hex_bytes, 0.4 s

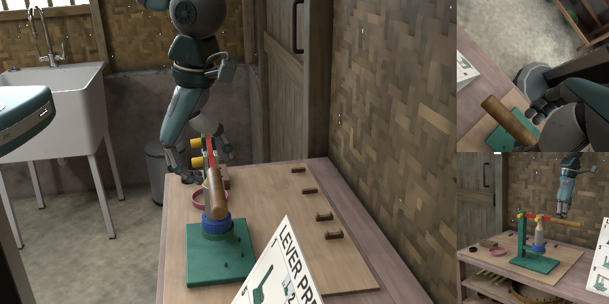R -47 301 605, 46 88 16, -88 47 -9, 42, tips 15 18 124, 24 75 125, 7 76 125. Base. Camera 584, -3 42 91, 100 7 0

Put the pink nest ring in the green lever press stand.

8008008008008008005188056997F57A59667FC7F165A5CA800800800
